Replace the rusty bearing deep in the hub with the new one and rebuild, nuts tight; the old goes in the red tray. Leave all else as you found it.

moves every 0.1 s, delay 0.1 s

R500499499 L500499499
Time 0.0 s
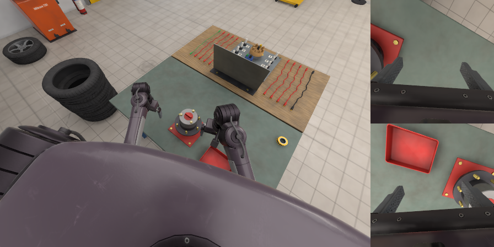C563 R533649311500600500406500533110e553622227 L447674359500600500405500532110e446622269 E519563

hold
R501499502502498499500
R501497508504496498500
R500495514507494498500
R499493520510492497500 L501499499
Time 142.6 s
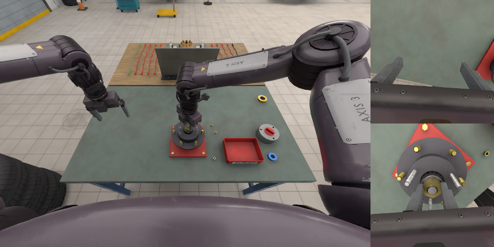C555 R502635342500600500573500432031e562532312 L418619345500600500598500518110e385526283 E500555

R501499498500445500500e489483496
R501499498500445500500
R501499498500445500500
R501499498499445500500e493493498
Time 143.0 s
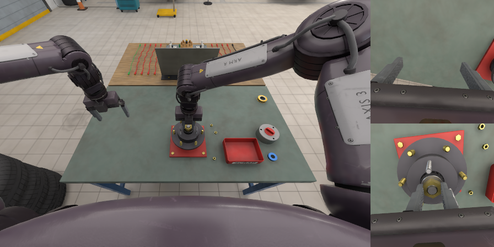C555 R502635342500600500600500508031e558525310 L418619345500600500598500518110e385526282 E500555

R501499499499445500500e497500500
R501499499499445500500e498501500
R501499499499445500500e498501500
R502499499499445500500e499503501
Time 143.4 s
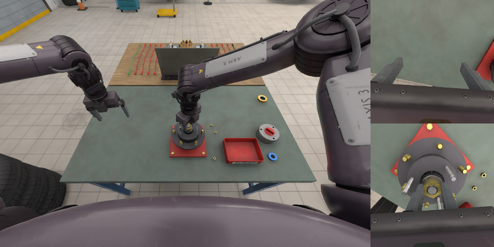C555 R502634342500600501560500580031e557523309 L418619345500600500598500518110e385526283 E500555

R502499499499445500500e497501501
R502499499499445500500e496499500
R502499499499445500500e497502501
R502499499500445500500e498503501
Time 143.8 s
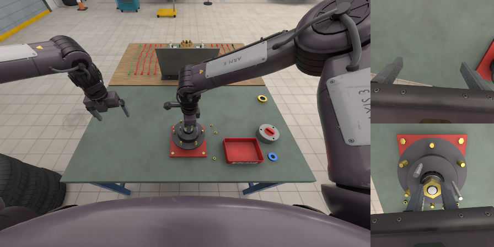C555 R502635342500600501481499598031e557522309 L419619345500600500598500518110e386526283 E500555

R502499499500445499500e496500500
R501499499500448499500
R501499499500468500500
hold
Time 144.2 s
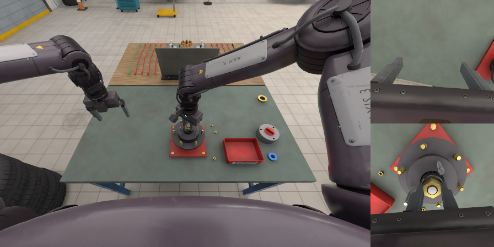C555 R502634342499600500418499557031e556521309 L419619345500600500598500518110e385526283 E500555

hold
R502499499500500499500
hold
hold
R502499499500500499511
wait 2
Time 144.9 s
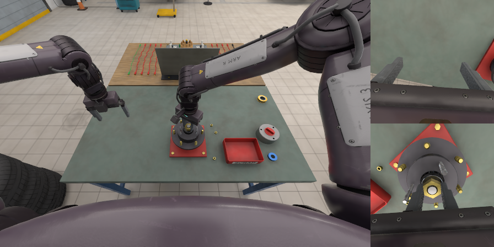C555 R502634342500600500416499554031e556520309 L419619345500600500598500518110e386526283 E500555

hold
hold
hold
R500499498500504500500
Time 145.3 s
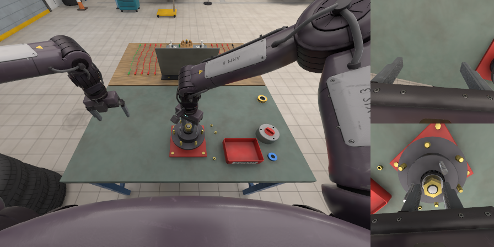C555 R502634342500600500416500554042e555520309 L418619345500600500598500518110e385526283 E500555

R500499498500523500500
R501500499500544500500
R501500499500553500500
R501500499500555500500
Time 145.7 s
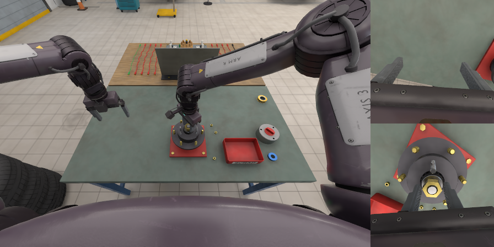C555 R502634342500600500448500585042e557523310 L419619345500600500598500518110e386526283 E500555

R501499499501555500500
R501499498501555500500
R501500498500555500500
R501500499500555500500
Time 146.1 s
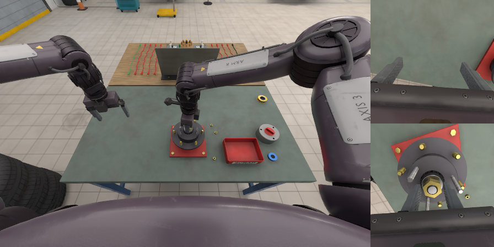C555 R502634342500600500529500596042e562531312 L418619345500600500598500518110e385526282 E500555

R501499499501554500500
R501499499501554500500e503513502
R501499499500555500500e500506501
R501500498500555500500e498504501
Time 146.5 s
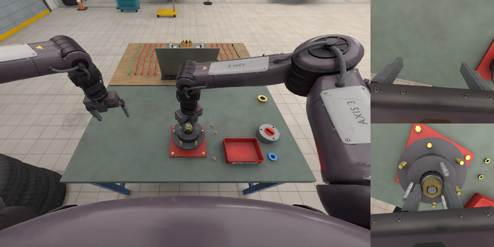C555 R502634342500600500590500543042e565537313 L418619345500600500598500518110e385526282 E500555

R501499499500555500500e499501500
R501499499500555500500e499501500
R501499499501555500500e498498500
R501499499501555500500
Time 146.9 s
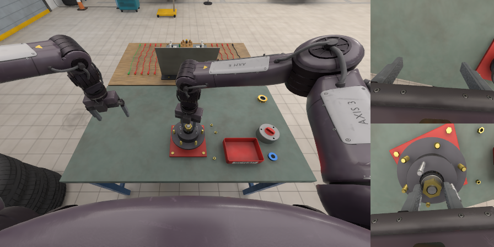C555 R502634342500600500592500462042e565537313 L418619345500600500598500518110e385526282 E500555

R501500498500555500500e497503501
R501500498500555500500e497499500
R501499499500555500500e497498500
R501499499500551500460
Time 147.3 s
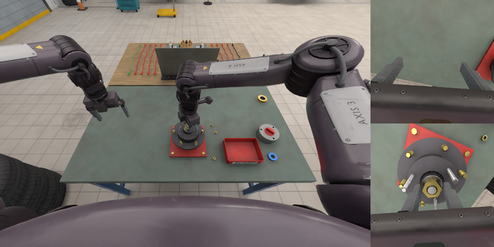C555 R502634342500600500533500406042e565537313 L418619345500600500598500518110e385526282 E500555

R501499499500532500460
R501500499500511500460
hold
R501499499500500500490
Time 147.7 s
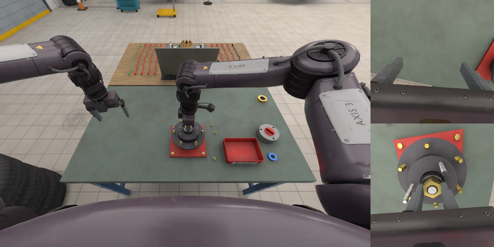C555 R502634342500600500495500400031e565539313 L418619345500600500598500518110e385526282 E500555

R501499499500500500490
R501499499500496500490
R501499499500477500500
R501499499500456500500e493487499
R501499499500447500500
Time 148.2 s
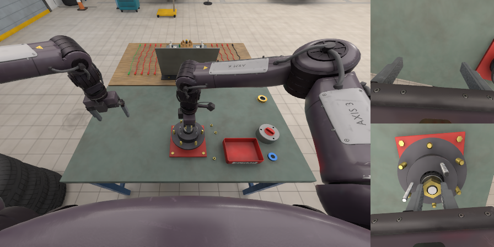C555 R502634342500600500510500401031e565538313 L418619345500600500598500518110e385526283 E500555

R501499499500445500500
R501499498500445500500
R501499498500445500500e490484497
R501499498500445500500
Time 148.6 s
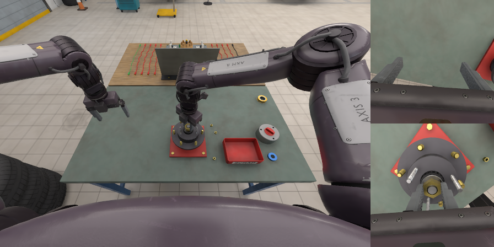C555 R502635342500600500580500439031e563532312 L418619345500600500598500518110e385526283 E500555

R501499498500445500500
R501499498499445500500
R501499499499445500500
R501499499500445500500e491491497
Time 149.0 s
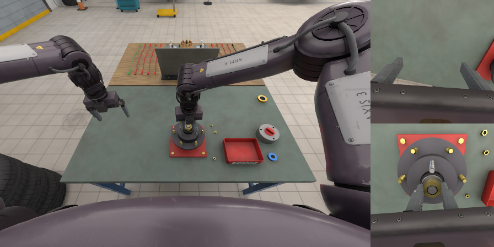C555 R502634342500600500598500519031e559525310 L418619345500600500598500518110e385526282 E500555

R501499499500445500500e496499500
R501499499499445500500e497500500
R502499499499445500500e496500500
R502499499500445500500e498503501
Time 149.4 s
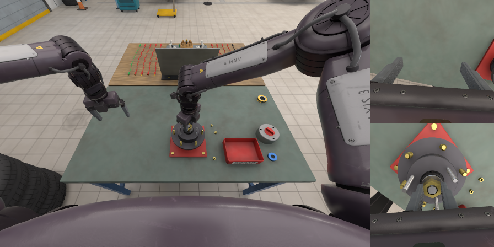C555 R502634342500600500552500585031e557523309 L418619345500600500598500518110e385526283 E500555

R502499499500445500500e499505502
R502499499500445500500e496502501
R502499499500445500500e495500500
R501499499500444499500
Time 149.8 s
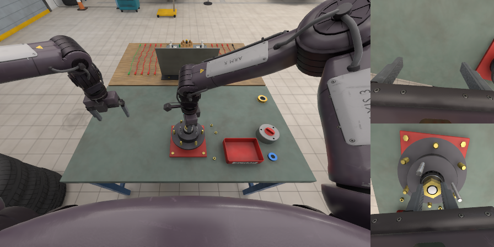C555 R502634342499600500472499596031e558522309 L419619345500600500598500518110e386526283 E500555

R501499499500448499500
R501499499500468500500
hold
hold
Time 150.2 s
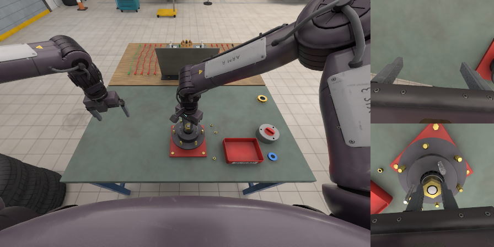C555 R502634342499600500417499555031e555519308 L419619345500600500598500518110e385526283 E500555

hold
R502499499500500499511
hold
hold
hold
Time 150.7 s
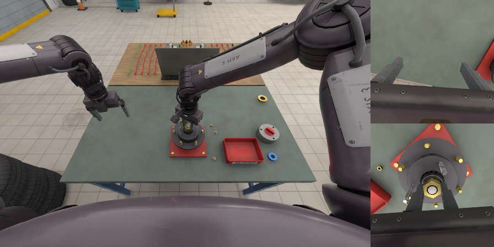C555 R502634342500600500416500554035e554519308 L418619345500600500598500518110e385526283 E500555

hold
hold
R500500499500512500500
R500500499500535500500
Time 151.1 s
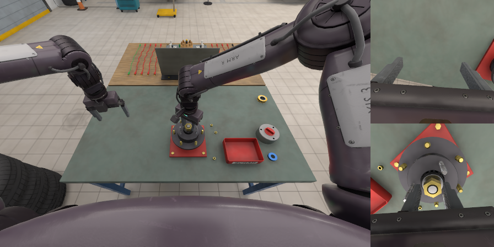C555 R502634342500600500417500556042e554519308 L418619345500600500598500518110e385526283 E500555

R501500499500550500500
R502499498500554500500
R502499498501555500500
R501500498501555500500
